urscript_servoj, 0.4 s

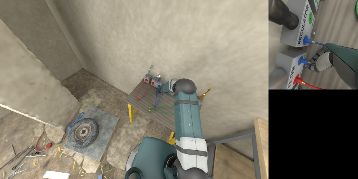R joints -21 63 86 0 146, 700 252 51, 66 62 -42, -7 -51 -86, 1, tips 15 34 124, 16 57 126, 6 43 74. Torso joints 671. Base. Camera 7 207 856, 55 28 -79, 45 -89 0
servoj([-0.3651, 1.0971, 1.5010, -0.0069, 2.5398])
rq_move(253)
set_thumb([0.015, 0.034, 0.124])
set_index([0.016, 0.057, 0.126])
set_middle([0.006, 0.043, 0.074])
set_torso([0.671])
set_base([0.000, 0.000, 0.0000])

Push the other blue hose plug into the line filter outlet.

rq_move(254)
set_thumb([0.017, 0.050, 0.119])
set_index([0.019, 0.039, 0.119])
set_middle([0.006, 0.043, 0.071])
set_base([0.000, 0.000, -0.0005])
